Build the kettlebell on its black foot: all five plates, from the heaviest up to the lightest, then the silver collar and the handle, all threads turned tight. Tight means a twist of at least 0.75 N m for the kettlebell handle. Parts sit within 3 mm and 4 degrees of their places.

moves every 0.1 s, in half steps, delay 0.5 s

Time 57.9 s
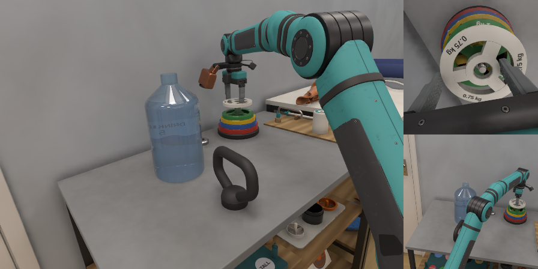C520 R531568515500600500547500412086

hold
R501498498
hold
hold
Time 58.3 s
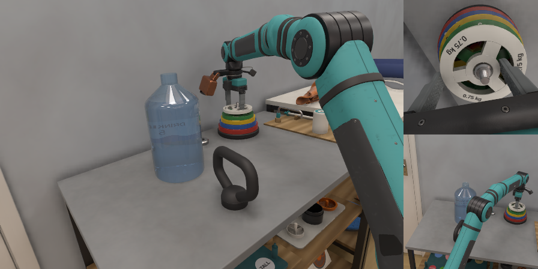C520 R531573515500600500547500412086

R501502498500500500510
R501502498500500500508
hold
R501496498
R499480497
R494464494
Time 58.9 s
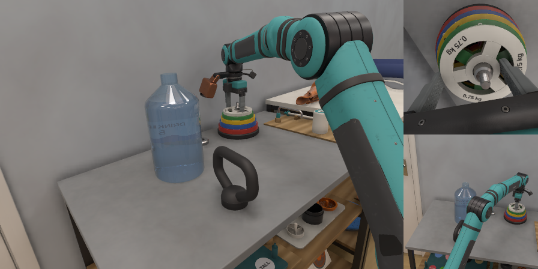C520 R531574515500600500547500412086

R472460477
R443464459
R415478439
R395490425
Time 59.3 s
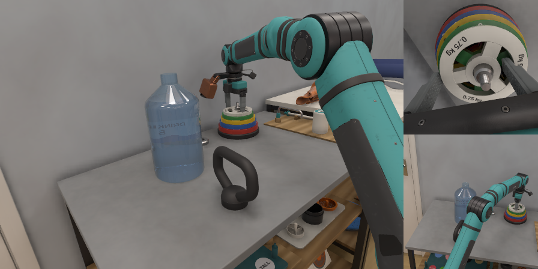C520 R531574515500600500547500412094

R387502419
R382510416
R386526418
R391538420499500502485
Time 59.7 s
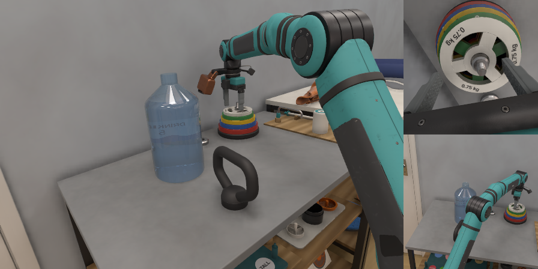C520 R526569511500600500547500412094

R409556433
R429564446
R457564467
R475556479
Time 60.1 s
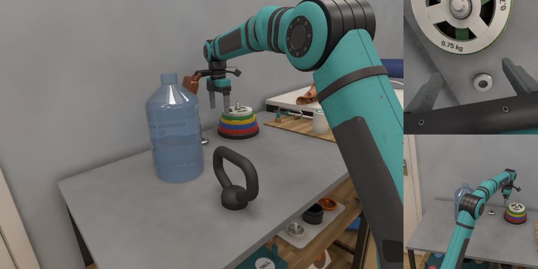C520 R506570497501600500547500412094

R490536490
R496518495
R499504497502500501500
hold
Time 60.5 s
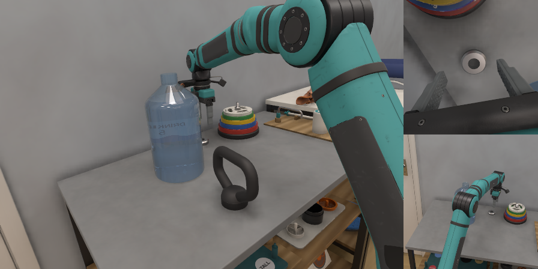C520 R494578489500600500547500412079

hold
hold
hold
hold
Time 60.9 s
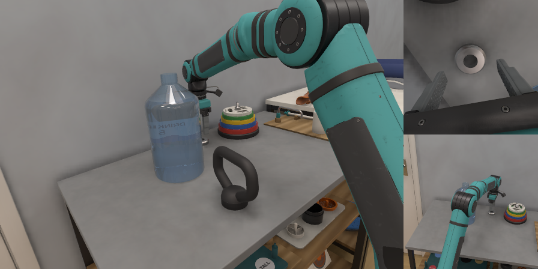C520 R492585487500600500547500412079

R503496499
R504496500
hold
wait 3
R501518498
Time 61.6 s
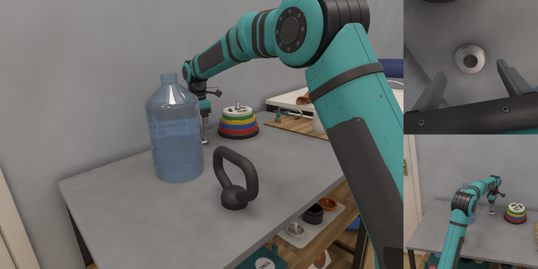C520 R492585487500600500547500412079

R501538498
R501554498
R501556498
R501544498
R501534498
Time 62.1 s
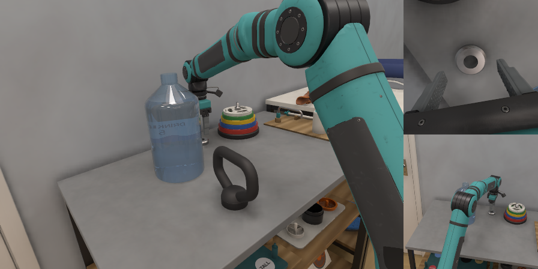C520 R492586487500600500547500412079

R501520498
hold
hold
R501498498500498500460
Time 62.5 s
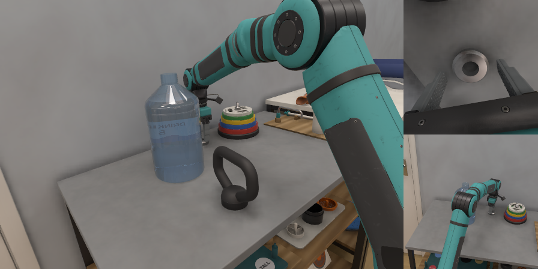C520 R492594487500600500547500412079

R503498499500498500460
R503496499500500500460
R503496499500500500460
R501496498500500500490
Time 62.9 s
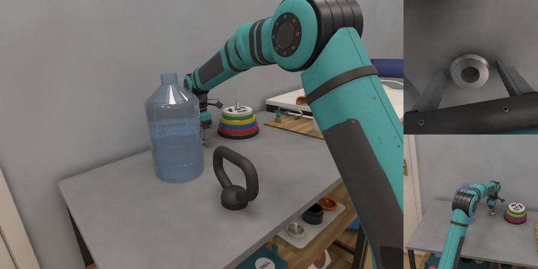C520 R492597487500600500547500412079

R501496498500500500490
R501496498500500500490
hold
hold
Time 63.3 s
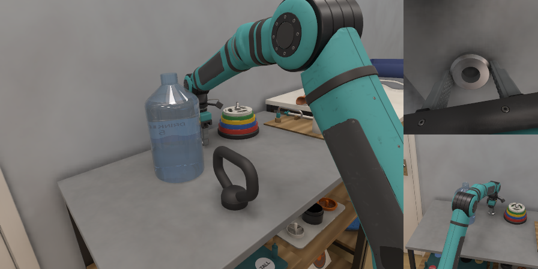C520 R492597487500600500548500412058

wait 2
R501480498
R503460499
R504430500500504500500
R508404502500508500500
R518382508500512500500
R532370516500514500500
R555372529500516500500
R576384540500516500500
R595406551500518500500
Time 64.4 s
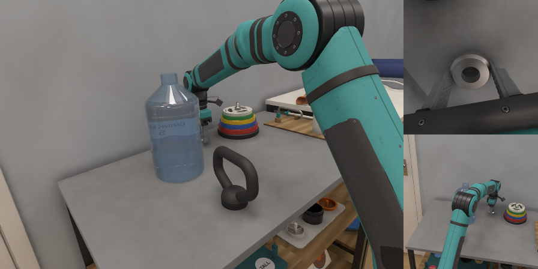C520 R492591487500600500547500412058

R607426558500516500500
R618446564500518500500
R621462566500516500500
R614476562500516500500
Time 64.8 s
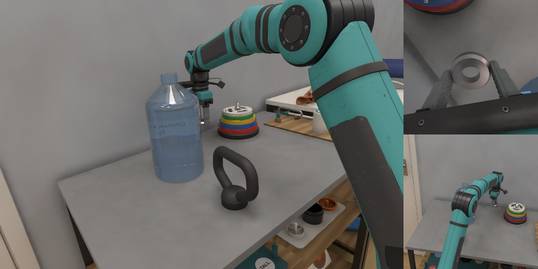C520 R499570491500600500539500408058

R604486556501514498500
R585494545501512498500
R564494533
R539496520
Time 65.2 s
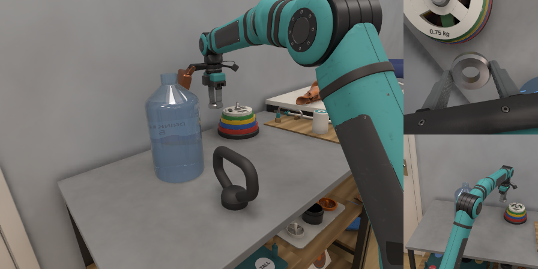C520 R514561500500600500532500405058

hold
hold
hold
hold
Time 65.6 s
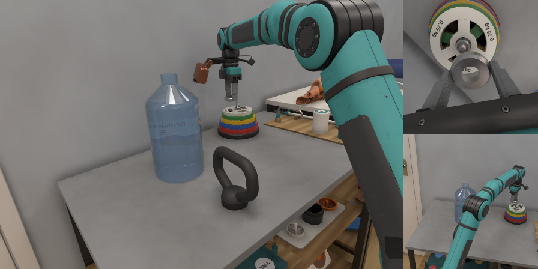C520 R529559509500600500524500403058

hold
hold
hold
R499496497
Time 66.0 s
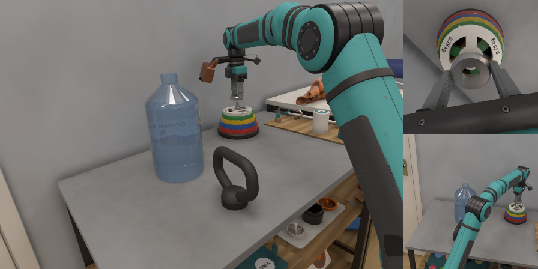C520 R533559511500600500524500403058

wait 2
R499514497
R499532497
R499546497
R498546499502502501500
R499538497
R499528497
R501520498
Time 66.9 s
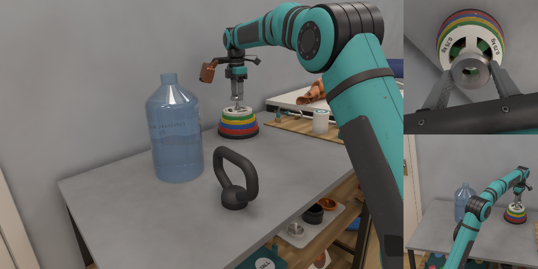C520 R533563511500600500524500403058

R501514498
hold
hold
hold
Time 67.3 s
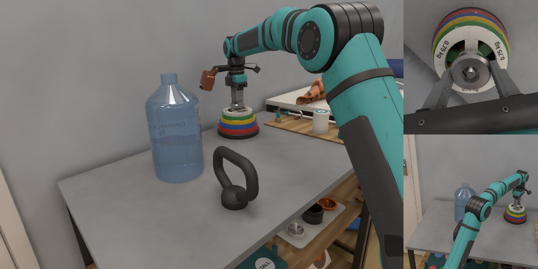C520 R532569511500600500523500403058

R501500498500498500520
R501502498
hold
R499496497500500500500
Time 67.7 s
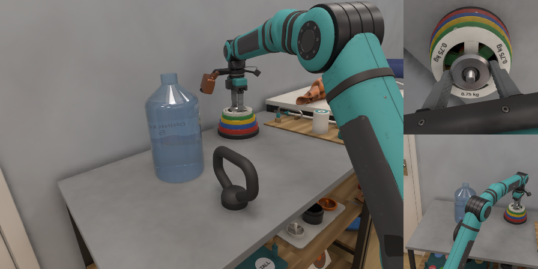C520 R532571511500600500523501403058

R499478497500502500500
R499456493498506499500
R498434476494514499500
R493422450489522499500
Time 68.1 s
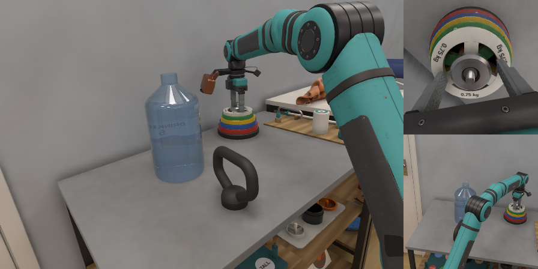C520 R533571511500600500523500403078

R490422416485532498500
R487428387482538499478
R486440366480542498500
R483454355479542500500
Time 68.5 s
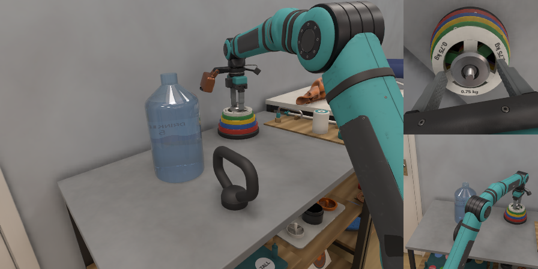C520 R532566510500600499521499402078

R481464350478542502500
R480472347477542503500
R483476346479544504500
R483480346478544506500
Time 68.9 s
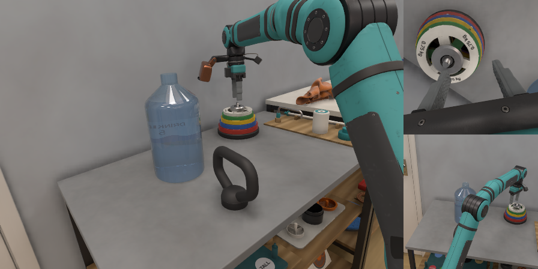C520 R531555495500600491502491400056

R483484346480544507500
R481486345480542507500
R481490345481542510500
R481490345481544510500
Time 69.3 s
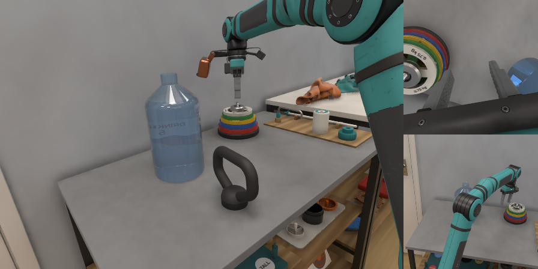C520 R528551472495598481480480404056

R481492345481544513500
R481492345481544513500
R481494345483542514500
R483496346483542514500
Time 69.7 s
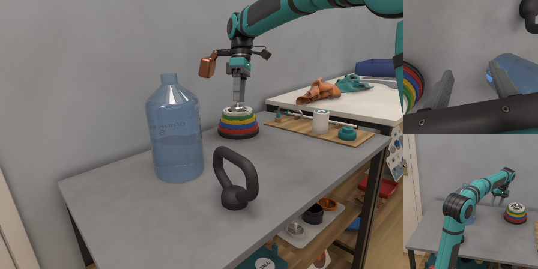C520 R525549445485595472457468416056

R483500346485542515500
R484506349484542516500
R484516360487540515500
R488526379489536515500
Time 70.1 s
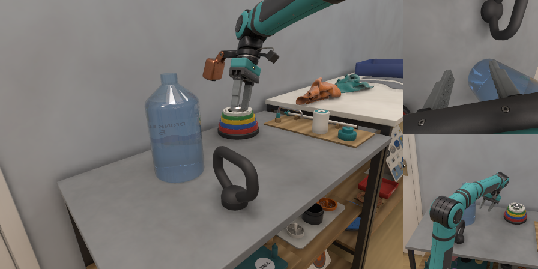C520 R522548424473591468443459429056

R491534410491530511500
R494538442495522509500
R497528469497514505500
R499516486
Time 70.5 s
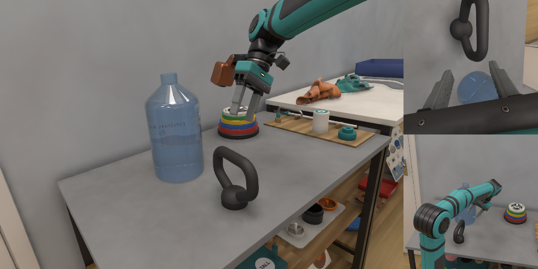C520 R520549401459586469432449447056

hold
hold
hold
R492512493
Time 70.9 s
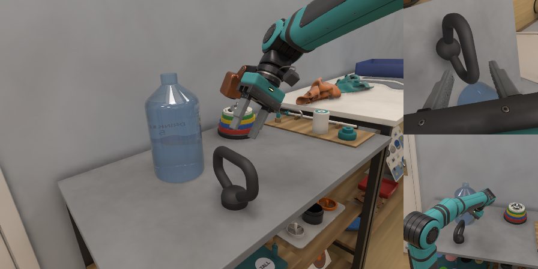C520 R518554390451582472428443459056

R483526490
R470546483
R463558479
R461564476
R463560477
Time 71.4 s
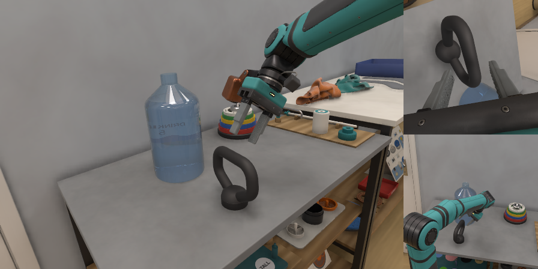C520 R518555389450582472428443460056

R470550481
R477536485
R487522490
hold
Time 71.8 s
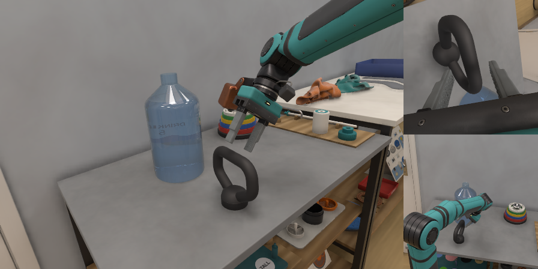C520 R514562387450582472428443460056

R497502496
R499500497499500502460
R499498497500500500460
R501498498500500500460
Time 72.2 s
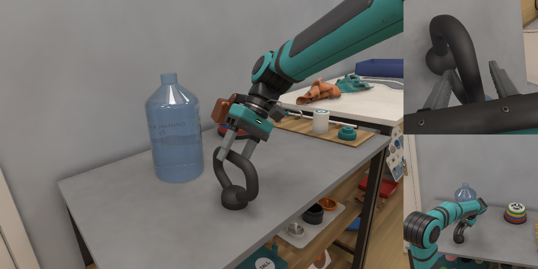C520 R509570384450582472428443460056

R501498498500500500473
hold
hold
hold
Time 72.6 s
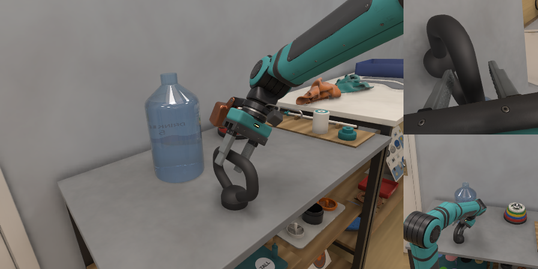C520 R508571383450582472428443460033

hold
R501478498
R500458500500502500500
R502426505500512500500
R505398519502524501500
R514376545502536501500
R519376568502544501500
R521390594502550501500
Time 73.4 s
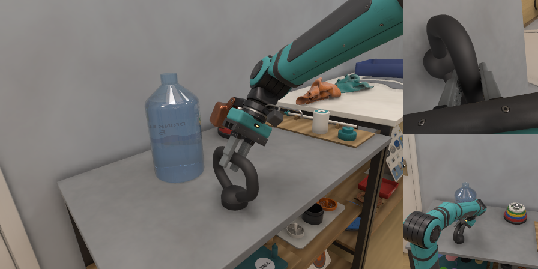C520 R508571383450582472428443460027

R523408609502552501500
R524424621502552501500
R528434630500552500500
R528446635500552500500
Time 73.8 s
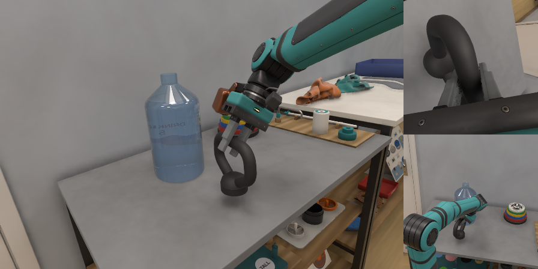C520 R509557387447582479424443470027

R528452637500552500500
R527460639502554501500
R527464639502554501500
R529470640502554501500
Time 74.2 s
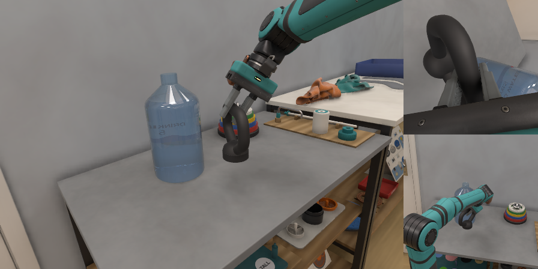C520 R512544404443582495418443492027

R529472640500552500500
R529476640500552500500
R529478640500552500500
R528480642502552501500
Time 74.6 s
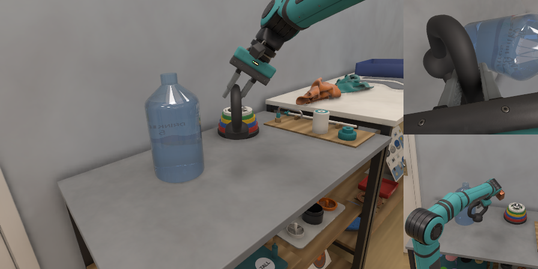C520 R516538426444582511419443516027

R528482642502554501500
R526484641502554501500
R526486641500554500500
R526486641500552500500
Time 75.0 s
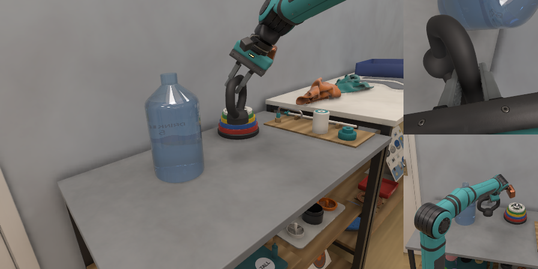C520 R520536448449582526427443538027

R526488641500552500500
R527488639502552501500
R526488638502552501500
R524488628502548501500
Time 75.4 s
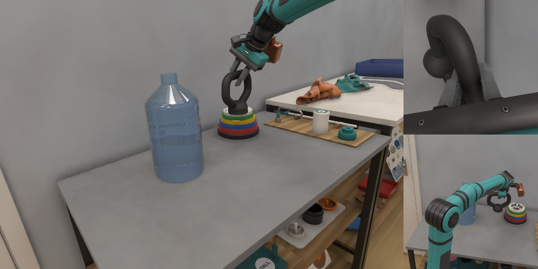C520 R524534470459582540441443557027

R521488615502544501500
R517490592503534499500
R512488569503526499500
R507488541500516500500
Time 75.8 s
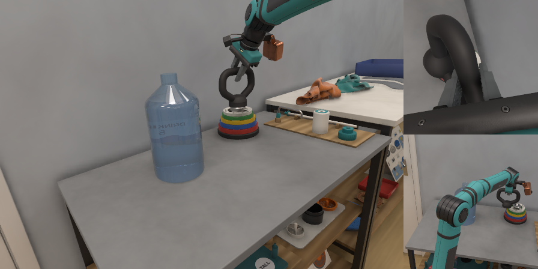C520 R528534493472582549460443572027

R504488518500508500500
hold
hold
hold
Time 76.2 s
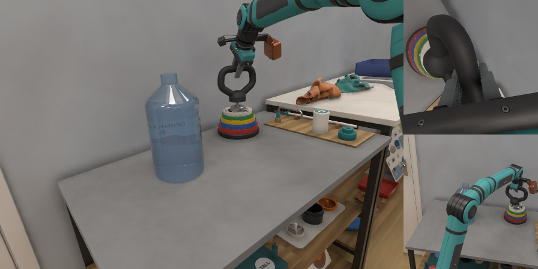C520 R531534511484582555477443579027

hold
R500494496
R500498496501500498500
R500502496
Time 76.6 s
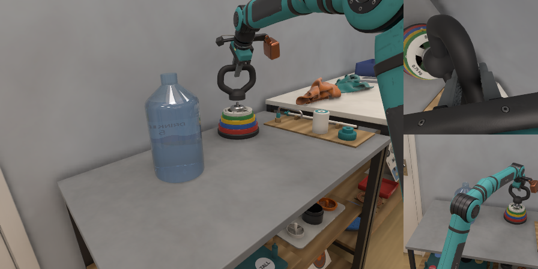C520 R532534515487582556481443580027

R500504496
R500504496
R502504497
R502504497
R502504497
R500500496
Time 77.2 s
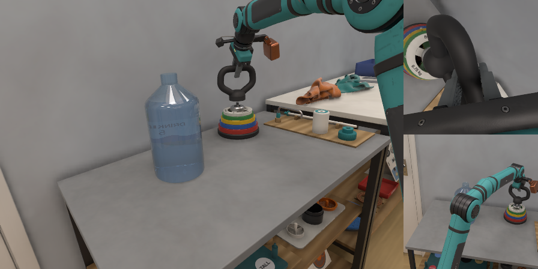C520 R532535515487582556480443580027

hold
hold
hold
R500494496
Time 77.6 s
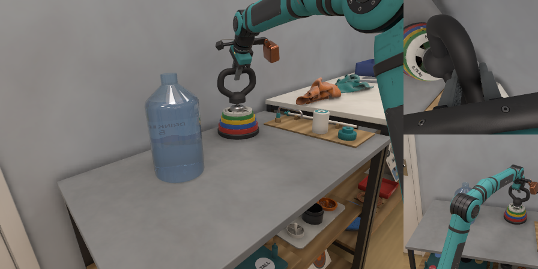C520 R532538515487582556480443580027

R500498496
R500500496
R502498497502502501500
R504496497502516501500
R505496498502532501500
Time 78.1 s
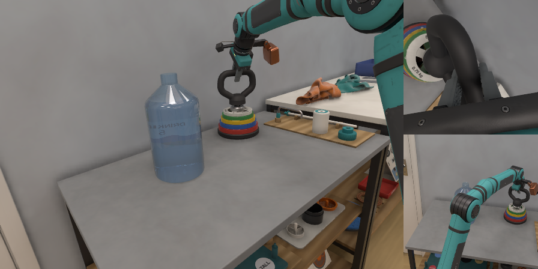C520 R532539515487582556480443580027

R506496497502544501500
R508496498500548500500
R506496497500550500500
R507496495500552500500
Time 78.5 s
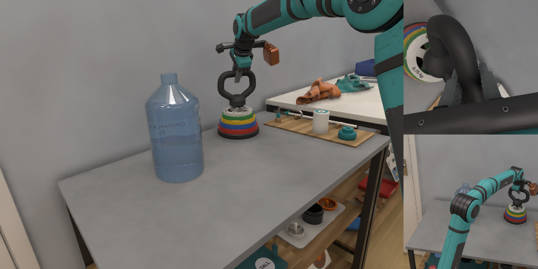C520 R532540515488582556481443580027

R507496495500552500500
R507496495500552500500
R507496495500550500500
R507496495500548500500
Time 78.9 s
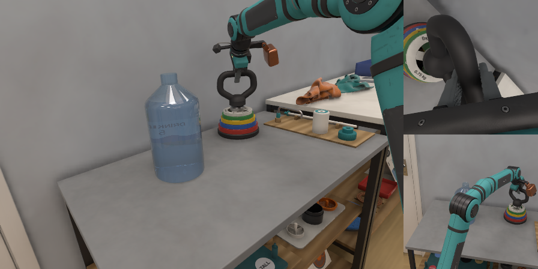C520 R533540515500582558499442582027

R506496494499536502500
hold
hold
hold
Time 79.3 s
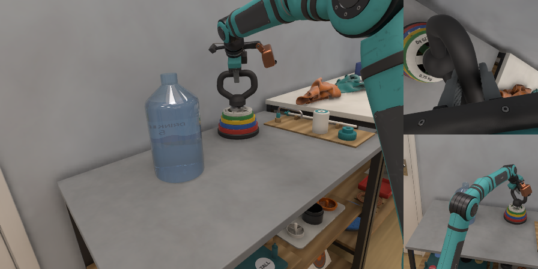C520 R534540515517582555521442579027

hold
hold
R503502499500500500517
hold
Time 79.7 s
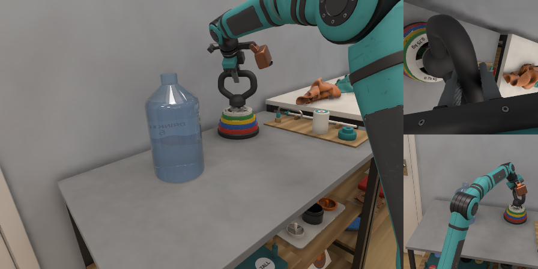C520 R534540515526582551535442573027

R501500498
R499496497498500503500
R495482488489500508500
R491464479479500513500
R487442470470500517500
